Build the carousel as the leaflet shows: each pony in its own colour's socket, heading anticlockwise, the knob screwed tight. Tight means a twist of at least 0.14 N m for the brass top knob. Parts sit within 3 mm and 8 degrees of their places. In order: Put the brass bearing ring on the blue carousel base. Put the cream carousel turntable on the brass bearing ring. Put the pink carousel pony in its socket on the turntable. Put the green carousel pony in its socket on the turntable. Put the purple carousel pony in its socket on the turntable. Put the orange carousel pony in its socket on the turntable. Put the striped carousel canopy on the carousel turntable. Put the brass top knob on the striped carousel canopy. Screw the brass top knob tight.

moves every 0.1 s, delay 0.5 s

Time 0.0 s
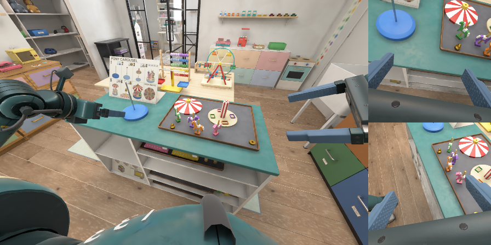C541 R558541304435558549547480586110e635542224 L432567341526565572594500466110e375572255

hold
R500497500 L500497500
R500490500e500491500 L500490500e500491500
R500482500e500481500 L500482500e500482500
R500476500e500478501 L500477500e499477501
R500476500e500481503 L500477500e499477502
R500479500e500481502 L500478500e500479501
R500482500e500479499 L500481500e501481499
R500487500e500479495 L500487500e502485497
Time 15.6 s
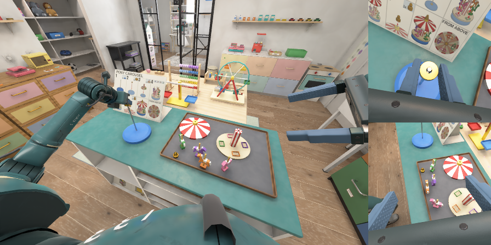C541 R558541304435558549547480586110e635542224 L428585383506569572600500491029e391579284

hold
hold
L500499500
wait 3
L500508499
L500517500
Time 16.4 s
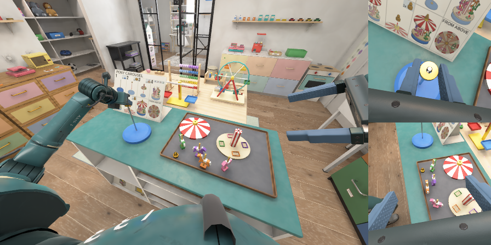C541 R558541304435558549547480586110e635542224 L428585383506569572600500491029e391579284

L500529500
L500539500
L500545500
L500546500
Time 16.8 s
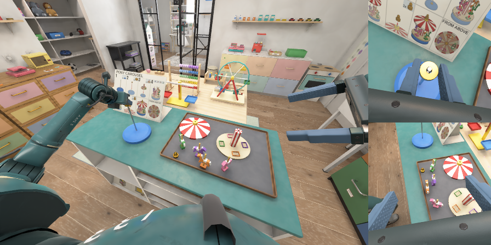C541 R558541304435558549547480586110e635542224 L428585383506569572600500491029e391579284

L500546500
L500545500
L500543499
L500538499
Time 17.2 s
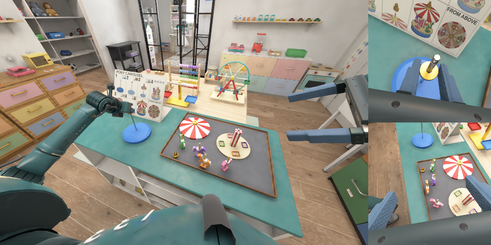C541 R558541304435558549547480586110e635542224 L428599383506569572600500491029e391582281

L500528500
L500518500
L500511500
L500506499
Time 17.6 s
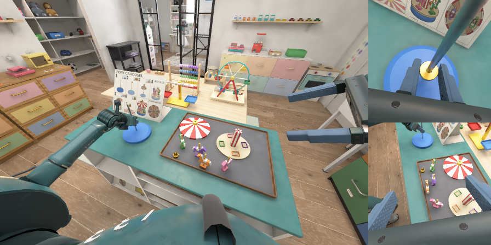C541 R558541304435558549547480586110e635542224 L428619383507569572600500491029e394589276

hold
L500501500
hold
hold
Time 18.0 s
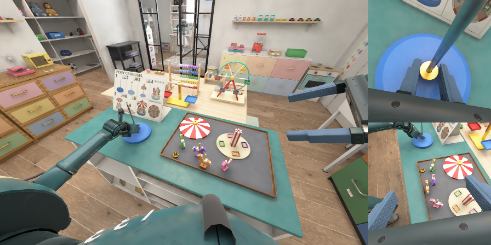C541 R558541304435558549547480586110e635542224 L428630383507569572600500491029e396593274

L500501500500499500514
hold
L500501500500500500500
hold
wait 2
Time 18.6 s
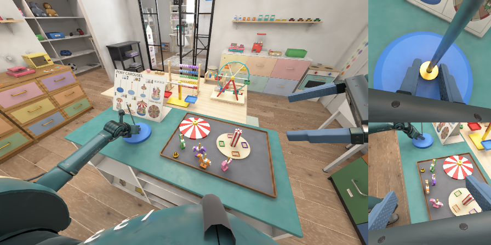C541 R558541304435558549547480586110e635542224 L428631383507569572600500491029e397593274

L499495495
L499489488
L499480480
L502474475500501500500
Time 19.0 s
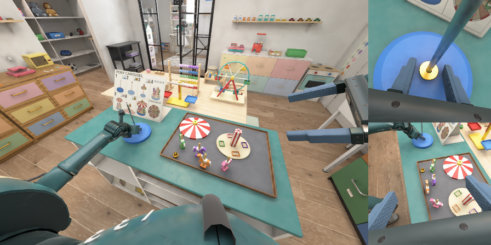C541 R558541304435558549547480586110e635542224 L428631383506569572600500491043e397593274

L513472475500503500500
L527475477499505500500
L540478481499508500500
L548480485499512500520
